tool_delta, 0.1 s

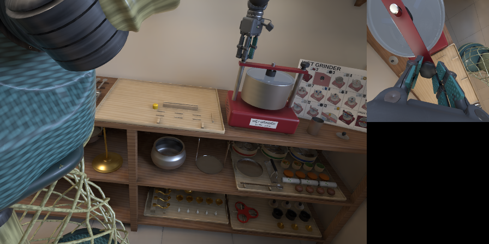R 296 265 1004, 0 100 0, -76 0 -65, 34. Base. Camera 581, 5 54 84, 100 -10 0

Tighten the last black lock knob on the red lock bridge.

R500501500499500499509 B500500500
